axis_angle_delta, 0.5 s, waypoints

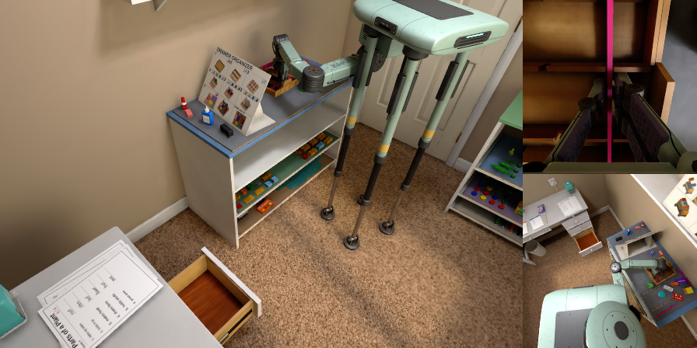R 546 312 786, 5 -10 -99, -92 -39 0, 11. Base. Camera -964 1124 1695, 66 -30 -69, -41 -91 1

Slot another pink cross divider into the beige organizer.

position: 0.0 0.0 1.4; rotation: -0.56 0.01 0.83 0.1; gripper: 1.5
base: 0.0 0.0 0.0
